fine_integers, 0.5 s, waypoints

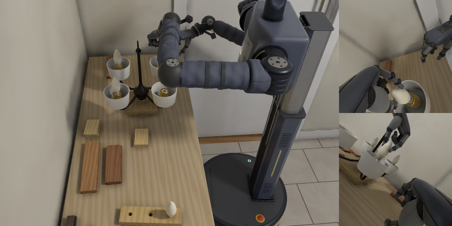R 393 -324 963, 47 24 -85, 76 38 53, 32, tips 15 14 124, 15 79 126, 6 44 74, -10 40 66, -21 39 60. L 456 -169 1069, 0 0 -100, -57 82 0, 4, tips 0 -33 124, 30 -60 126, 7 -45 70, -10 -42 62, -22 -41 56. Base. Camera 389 1093 1894, 2 -72 -69, -100 -3 0
39252,-32440,96259,14576,23552,6770,3207,1523,1442,12413,1528,7936,12550,629,4363,7436,-994,4037,6596,-2149,3927,5972,45603,-16890,106930,9325,-29967,-30,423,-8,-3349,12371,2986,-6033,12574,674,-4509,6958,-985,-4172,6191,-2194,-4081,5560,0,0,0

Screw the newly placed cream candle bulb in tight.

39289,-32424,96250,14578,23555,6766,3203,1544,1433,12413,1531,7942,12549,608,4355,7460,-1004,4025,6552,-2110,3962,5958,45674,-16910,106744,9320,-29965,-49,1919,1173,-2280,12376,1850,-7025,12487,672,-4509,6924,-988,-4170,6152,-2172,-4082,5569,-10,4,-1
